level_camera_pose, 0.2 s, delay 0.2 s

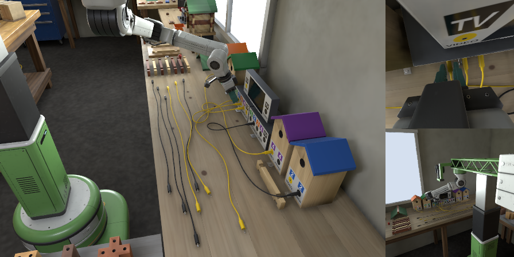R 200 661 1137, 42 90 8, 19 0 -98, 20. Base. Camera 712, 0 60 80, 100 0 0
R550665534542590508519500402020 B500500500

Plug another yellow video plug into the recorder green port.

R546661532543590507517500401020
